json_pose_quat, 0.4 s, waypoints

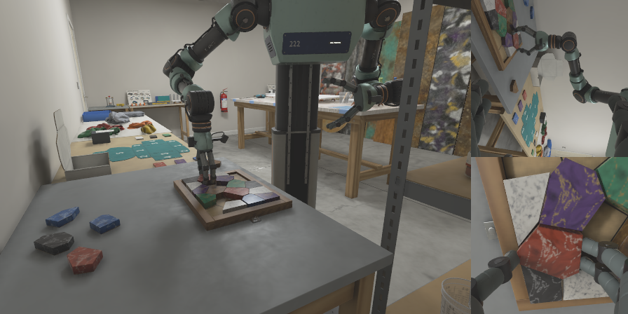R 260 -389 39, 0 1 -100, 94 34 0, 64, tips 0 -41 145, 12 41 146, -12 40 146. L 201 28 252, 0 -99 -15, -4 -15 99, 126, tips 0 75 145, 12 -74 147, -12 -74 147. Base. Camera 1082 -313 328, -96 3 -27, 4 100 -3
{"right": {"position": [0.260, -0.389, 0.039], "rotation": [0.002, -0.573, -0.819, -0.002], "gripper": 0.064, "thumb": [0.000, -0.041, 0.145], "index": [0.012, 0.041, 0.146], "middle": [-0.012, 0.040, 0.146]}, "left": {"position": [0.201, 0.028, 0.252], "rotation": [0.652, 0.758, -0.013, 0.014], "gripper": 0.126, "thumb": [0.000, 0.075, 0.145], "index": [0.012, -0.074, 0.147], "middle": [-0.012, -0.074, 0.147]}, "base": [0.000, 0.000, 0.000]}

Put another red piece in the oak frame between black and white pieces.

{"right": {"position": [0.260, -0.388, 0.037], "gripper": 0.050, "thumb": [0.000, -0.038, 0.145], "index": [0.012, 0.039, 0.146], "middle": [-0.012, 0.038, 0.146]}, "left": {"position": [0.202, 0.028, 0.252]}}
